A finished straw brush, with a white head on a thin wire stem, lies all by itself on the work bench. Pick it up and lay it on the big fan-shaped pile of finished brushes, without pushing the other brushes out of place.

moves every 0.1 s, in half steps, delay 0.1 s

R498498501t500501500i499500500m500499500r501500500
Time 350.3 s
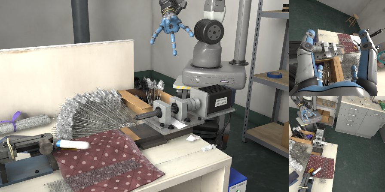C518 R526534519499551414403520513126t500427623i572500623m500572623r428500623e580466584

R504500483503498497500t500512500i488500500m500488500r512500500
R511502459509494490500
R516504430515492485500t500511499i489500499m500489499r511500499
R520508409521490482500t500507499i490500499m500490499r510500499
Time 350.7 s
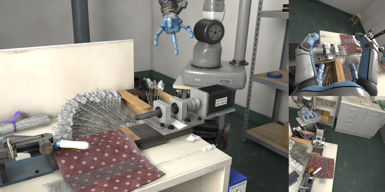C518 R528535511505556417404525511108t500439623i560500624m500560624r440500624e576465584

R524514398523490482500t500506500i489500500m500489500r511500500
R525520396525490483500t500505500i488500500m500488500r512500500
R525528396528490484500t500505500i495500500m500495500r505500500
R524534398529492486500t500507500i495500500m500495500r505500500
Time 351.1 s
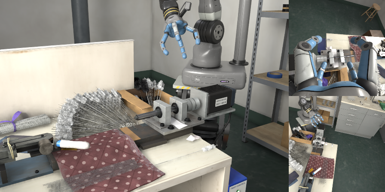C518 R533540488520569430407536509089t500446623i549500623m500549623r451500623e563467572

R523544401528494488500t500508500i496500500m500496500r504500500
R522554408528494490500t500498500i497500500m500497500r503500500
R520566415529494492500t500508500i482500498m500482498r518500498
R518578425529494496500t500502500i498500500m500498500r502500500
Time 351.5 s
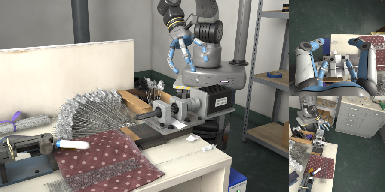C518 R538553468528580448410541513080t500450623i543500623m500543623r457500623e554476551

R515586439526496500500t500504500i501500500m500501500r499500500
R511592454522498501500t500501500
R506590469518498501500
R502580480513498501500
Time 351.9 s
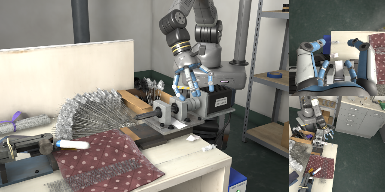C518 R541573457530588464409538518075t500455623i544500623m500544623r456500623e550491534

R501564491510500502500
R501550497508500503500
R500534500
R498518501
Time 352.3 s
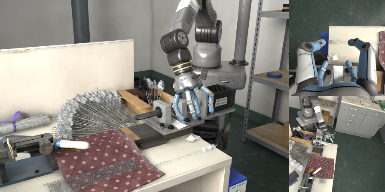C518 R541585456529591470409536519075t500455623i544500623m500544623r456500623e549499528

R499506503
hold
hold
hold
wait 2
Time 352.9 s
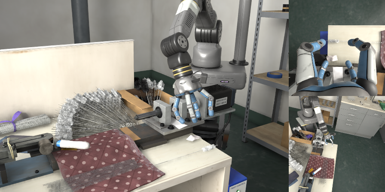C518 R541585456529591469409536519075t500455623i544500623m500544623r456500623e549499528

R499496503
hold
R499496503
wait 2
R513520499501500502500t500507500i493500500m500493500r507500500
R524544496499502503500t500512500i488500500m500488500r512500500
R531562491499502503500t500512500i488500500m500488500r512500500
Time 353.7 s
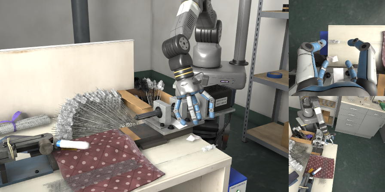C518 R544590455528591469408535520065t500461623i539500623m500539623r461500623e550501527

R534568488499502503500t500512500i488500500m500488500r512500500
R529564486t500502499i497500499m500497499r503500499
R522552486499500503500t500506498i492500498m500492498r508500498
R513538490t500505500i491500500m500491500r509500500
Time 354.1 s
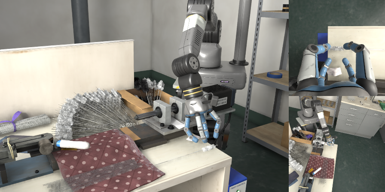C518 R550604452526592469408533520047t500470623i530500622m500530622r470500622e552509521

R508524494498500501500t500503500i498500500m500498500r502500500
R504510498t500504499i494500498m500494498r506500498
Rt500504500i496500500m500498501r504500500
R501502502t500503501i497500501m500499502r503500501
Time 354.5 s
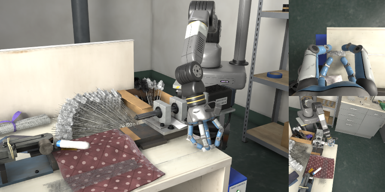C518 R551607451526591469408533520032t500476622i523500621m500521621r477500621e552512520

Rt500502502
Rt500504501i497500501m500499502r502500501
Rt500505500i495500500m500498502r504500501
Rt500506499i495500500m500498501
Rt500506499i495500500m500497501r504500500
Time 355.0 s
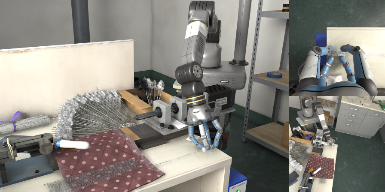C518 R551607451526591469408533520023t500481623i520500623m500518622r481500623e552512520

Rt500505500i495500500m500497501r505500500
Rt500504500i499500500m500502501r505500500
Rt500499500i500500499r505500500
Rt500502499i495500498m500497499r503500499
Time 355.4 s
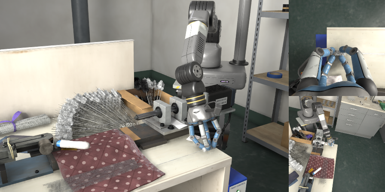C518 R551607451526591469408533520018t500485624i518500624m500516623r485500624e552512520

Rt500507496i488500495m500491496r509500495
Rt500507497
hold
Rm500491496
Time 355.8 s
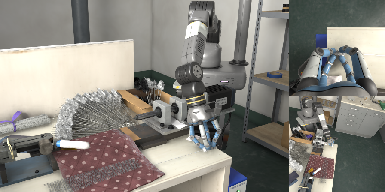C518 R551607451526591469408533520016t500486622i516500623m500516622r486500623e552512520

Rt500507497i488500494m500489495r510500495
Ri487500494m500488495r511500495
R501498502t500508496i485500493m500487494r512500494
R501484502t500509495i486500493m500486493r513500493
R500462504498498501500t500510494i484500492m500485492r514500492
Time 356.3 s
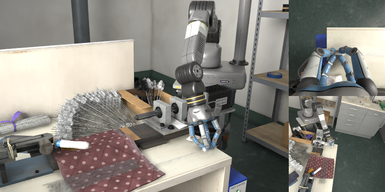C518 R551607451526591469408533520014t500486623i515500622m500514622r487500623e553511520

R496432506494492502500
R491410510492486506500
R481396512488476512500
R469390513484466518500
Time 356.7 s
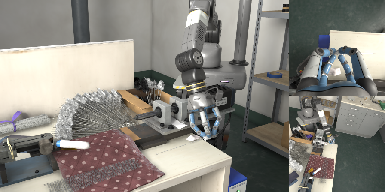C518 R550592452525591466405530511014t500487622i515500623m500514622r487500622e553499526

R459398515480458524500
R453412518479456526500
R449428518482456529500
R444440517483456531500
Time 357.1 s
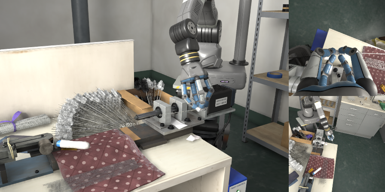C518 R541571455520589460403511478014t500487622i515500623m500514622r487500622e553488535

R441452519483456531500
R437460520486456532500
R435466521486458534500
R433472522489458535500
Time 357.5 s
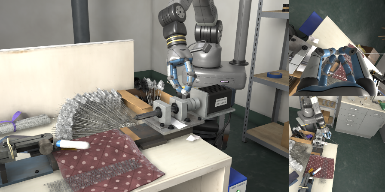C518 R528561458512588455416485448014t500487622i515500623m500514622r487500622e550484541

R430478524492458536500
R428484524494458537500
R428488524494458537500
R425492523497458538500
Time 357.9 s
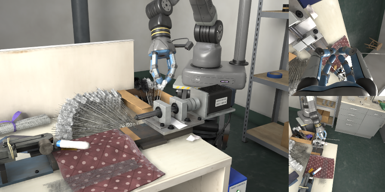C518 R512557463503588452444462427014t500487622i515500623m500514622r487500622e546483545

R425496523499458538500
R425498523501458539500
R423498524503458538500
R421502525506458539500
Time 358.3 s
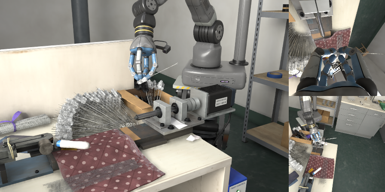C518 R496557468493587452482452414014t500487622i515500623m500514622r487500622e541485546

R423506524508458538500
R423508524509458537500
R423510524511458537500
R423512524513460536500
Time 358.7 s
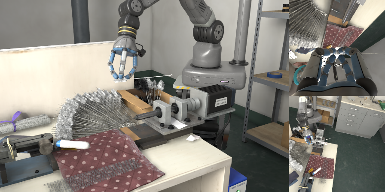C518 R478559474484588454523458412014t500487622i515500623m500514622r487500622e534490546

R424518521515460535500
R424524521517458534500
R427536522520458533500
R431548523520460531500
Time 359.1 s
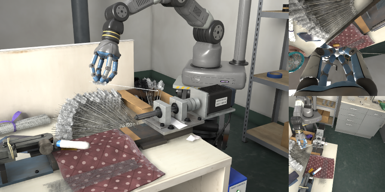C518 R462564479476588459558479421014t500487622i515500623m500514622r487500622e526500545

R441560521517466525500
R455568517515472520500
R471566513511480515500
R482558510508488509500
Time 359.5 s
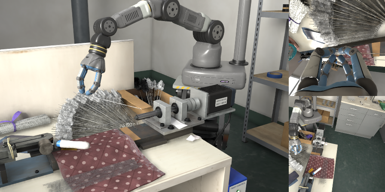C518 R450578483471589464577500437014t500487622i515500623m500514622r487500622e520513543

R492546508504492505500
R496532506502496504500
R500516504
R501504502
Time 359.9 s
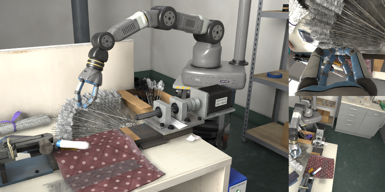C518 R448587484469589466580505441014t500487622i515500623m500514622r487500622e519517543

hold
hold
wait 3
R503496501
hold
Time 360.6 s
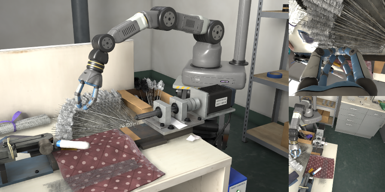C518 R448588484469589466580505441014t500487622i515500623m500514622r487500622e519517543

hold
hold
R499506503497498499500
R499514503
R496518502497498499500
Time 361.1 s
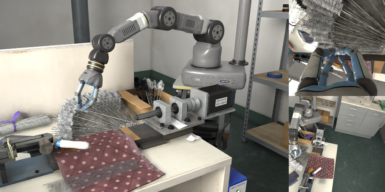C518 R448589484470589465581504441014t500487622i515500623m500514622r487500622e518518543

R498518501496496500500
R499512503
R499508503r514500492
Rt500507497i489500494m500490495r509500495
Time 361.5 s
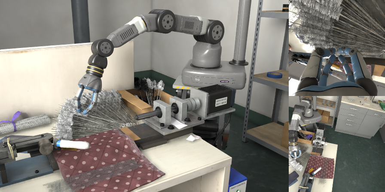C518 R448592484471588463582503443014t500487622i515500623m500514622r487500622e517521544

Rt500499499i498500498m500499498r500500498
Rt500494501i505500501m500505501r494500501
Rt500493501i506500501m500506501r493500501
Ri506500501m500507502r493500502
